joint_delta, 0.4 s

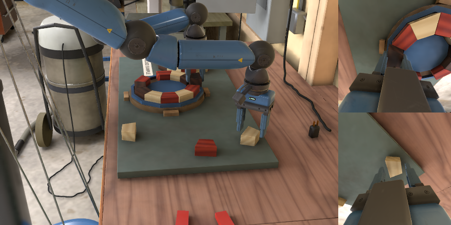R joints 2 49 39 0 -88 -55, 691 -234 66, 0 0 -100, 81 -59 0, 57. L joints -14 28 81 0 -108 -77, 580 93 90, 0 0 -100, -100 1 0, 38. Torso joints 843. Base. Camera 358 -1186 657, 9 87 -48, 99 -10 -1

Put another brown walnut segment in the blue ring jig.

R500513444500544500500 L499480482500538501462 B500500500
